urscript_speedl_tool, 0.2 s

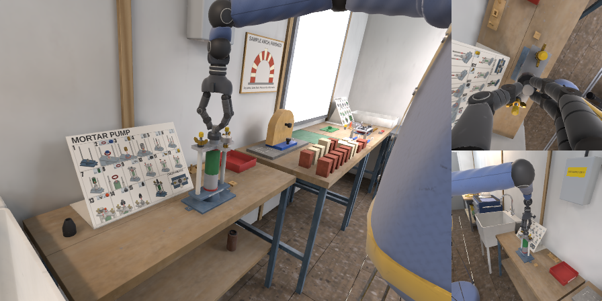R -21 218 908, 2 100 2, 95 -1 -32, 12, tips 0 -19 177, 15 15 178, -15 16 178. Base. Camera 528, 3 33 94, 100 -9 0

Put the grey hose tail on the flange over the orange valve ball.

speedl(in_tool([0.007, -0.004, 0.005, 0.01, 0.01, 1.84]), a=5)
rq_move(255)
set_thumb([0.000, 0.000, 0.000])
set_index([0.000, 0.000, 0.000])
set_middle([0.000, 0.000, 0.000])
set_base([0.000, 0.000, 0.00])
